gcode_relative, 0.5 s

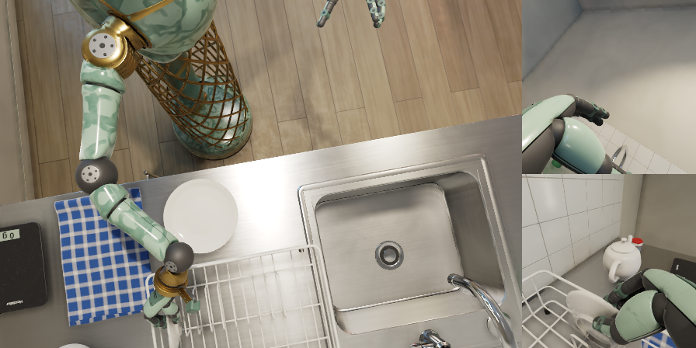R 453 -565 184, 57 -33 -76, -57 -82 -7, 0, tips 14 34 103, 18 47 105, 4 46 105. L 411 104 384, 40 -91 6, -83 -39 -39, 81, tips 13 10 103, 18 -89 104, 3 -89 105. Camera 483 -280 1006, -7 10 -99, 82 57 0

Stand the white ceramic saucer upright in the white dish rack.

T1 G91 G1 X-6.5 Y-6.4 Z-43.1
